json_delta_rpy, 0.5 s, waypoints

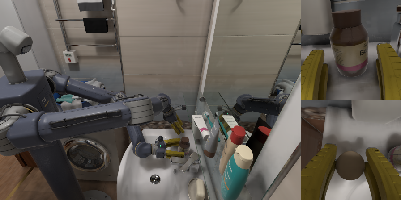R 788 -92 963, 49 -18 -85, -34 -94 0, 47. L 740 -214 926, 96 -27 -3, -27 -96 1, 85. Camera 378 -762 1642, 26 82 -52, 95 -30 -1

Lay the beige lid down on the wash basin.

{"right": {"position": {"x": 4.8, "y": 2.2, "z": -48.1}, "rotation": {"roll": 0.0, "pitch": 0.0, "yaw": -1.0}, "grip": 0.34}, "left": {"position": {"x": -87.2, "y": 31.1, "z": 22.6}, "rotation": {"roll": 1.8, "pitch": 7.0, "yaw": 13.0}}}
